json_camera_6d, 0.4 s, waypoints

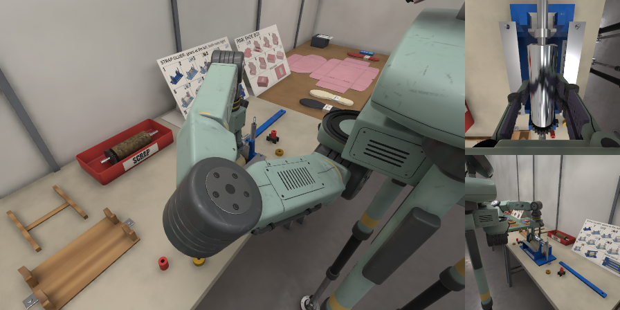R -18 -9 702, -3 76 64, 80 40 -44, 43. Base. Camera 1385, 3 -76 -65
{"arm": {"position": [-0.018, -0.009, 0.702], "rotation": [0.599, -0.503, 0.623, 0.800, 0.404, -0.444], "gripper": 0.043}, "base": [0.000, 0.000, 0.000]}

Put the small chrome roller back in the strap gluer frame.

{"arm": {"position": [-0.018, -0.003, 0.707], "rotation": [0.599, -0.503, 0.623, 0.800, 0.404, -0.443], "gripper": 0.030}, "base": [0.000, 0.000, 0.000]}
